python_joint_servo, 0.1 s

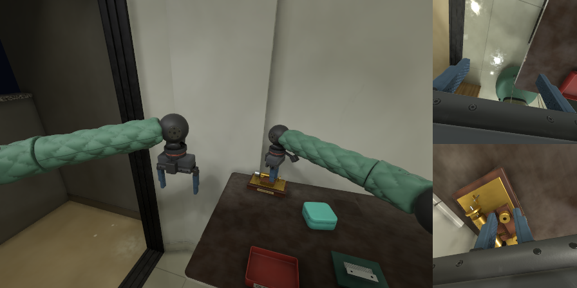R joints 84 17 -82 68 82 -92 161, 957 -10 832, 0 0 -100, -93 36 0, 27. L joints 89 63 -81 122 93 -97 59, 644 303 935, 0 0 -100, 0 -100 0, 110. Torso joints 535. Camera 153 29 1329, 88 26 -40, 28 -96 0
right.servo_j([1.458, 0.303, -1.436, 1.179, 1.426, -1.611, 2.808])
right.gripper.move(0.027)
left.servo_j([1.551, 1.098, -1.409, 2.133, 1.632, -1.695, 1.038])
left.gripper.move(0.110)
torso.move(0.535)

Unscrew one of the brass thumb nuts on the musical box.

right.servo_j([1.457, 0.301, -1.434, 1.175, 1.427, -1.615, 2.826])
